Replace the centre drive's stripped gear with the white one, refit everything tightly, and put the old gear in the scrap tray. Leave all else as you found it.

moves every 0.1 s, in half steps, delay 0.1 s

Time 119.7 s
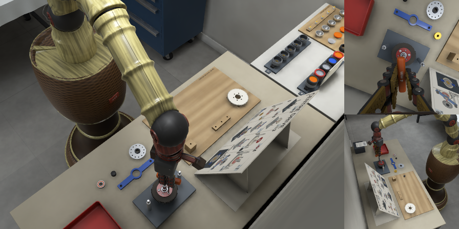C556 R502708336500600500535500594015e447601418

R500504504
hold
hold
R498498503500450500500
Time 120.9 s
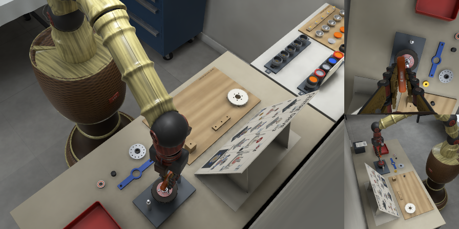C556 R502709337500600500408500540015e448602418

R499498502500374500500
R499498502500374500500
R501498503500374500500
R501498503500376500500
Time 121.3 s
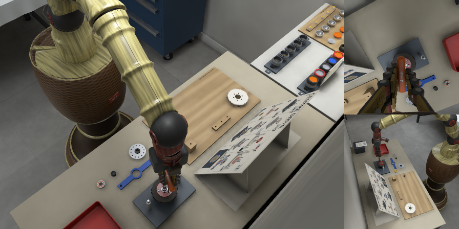C556 R502709336500600500417500444015e447602417

R501498503500376500500
R501498503500374500500
R501498503500374500500
R501498503500374500500
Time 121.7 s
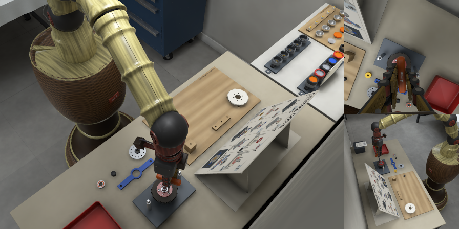C556 R502709336500600500480500402015e448602417

R501498503500374500500
R500498504500374500500
R501498506500374500500
R501498506500374500500
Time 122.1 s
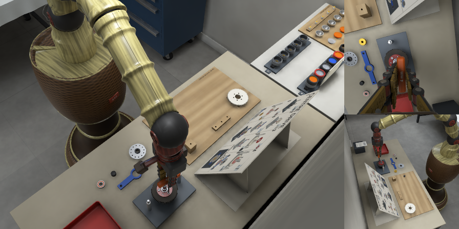C556 R502709336500600500563500423015e448602417

R500498504500376500500
R500498504500376500500
R500498504500382500500
R500498504500422500500
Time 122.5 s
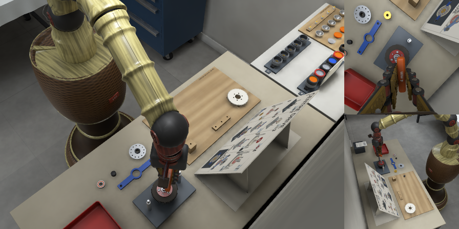C556 R502709336500600500600500499015e448602418

hold
hold
hold
R500490504500510500500
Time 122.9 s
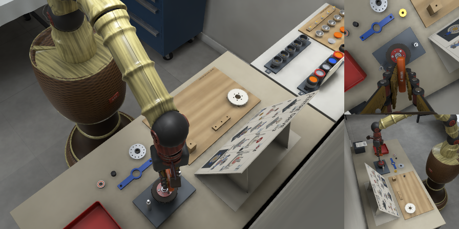C556 R502709336500600500597500523015e448602418

R500484504500526500500
R499482502500562500500
R499488502501598498500
R499496502498616499500
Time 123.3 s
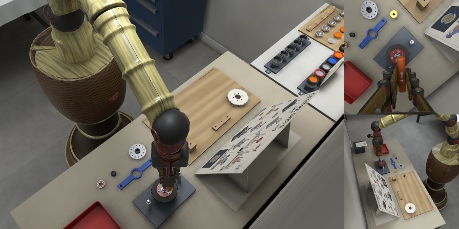C556 R502707336500600500599500483015e447601418

R499498502498618499500
R499496502500618500500
R498496503500620500500
R498496503500620500500
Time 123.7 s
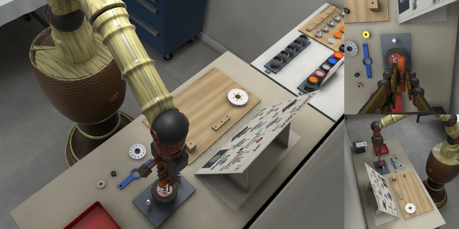C556 R502707336500600500553500415015e447601418

R498496503498620499500
R498496503498620499500
R498496503500620500500
R498496503500618500500
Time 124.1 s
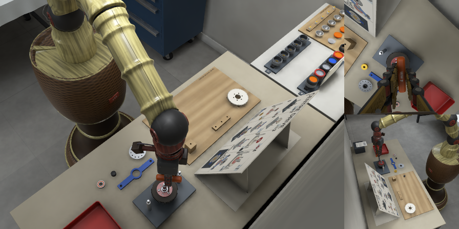C556 R502707336500600500471500404015e447601418

R499498502500618500500
R498498503498620499500
R498496503499620497500
R500494504499620497500
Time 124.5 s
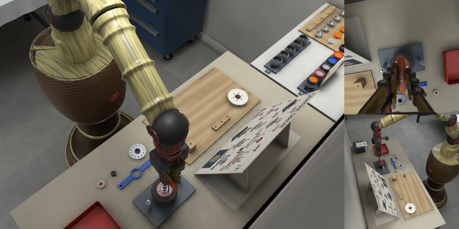C556 R502708336500600500414500448015e447601418

R500496504500620500500
R500498504500620500500
R500498504500620500500
R500496504498620499500
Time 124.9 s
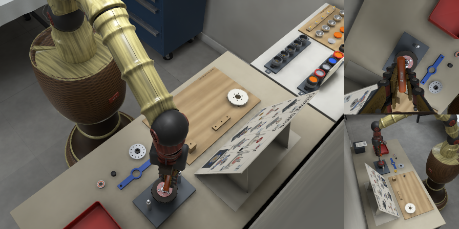C556 R502708336500600500405500530015e447601418

R500496504498620499500
R500496504498620499500
R500498504501618498500
R501498503501618498500
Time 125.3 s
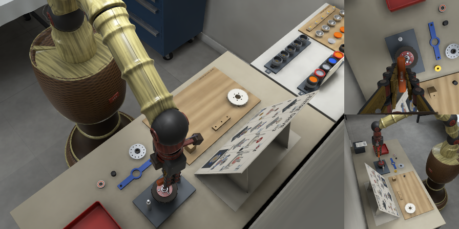C556 R502707337500600500460500591015e447601418

R499496502500614500500
R499496502498592499500
R501498503498560499500
R500502504500530500500
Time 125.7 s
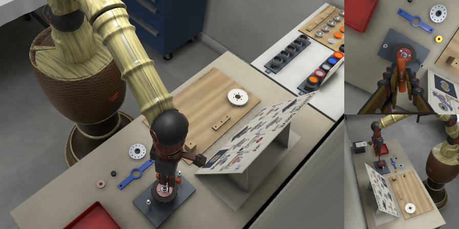C556 R502708336500600500529500596015e447601418

R500506504
hold
R500500504500500500500
hold
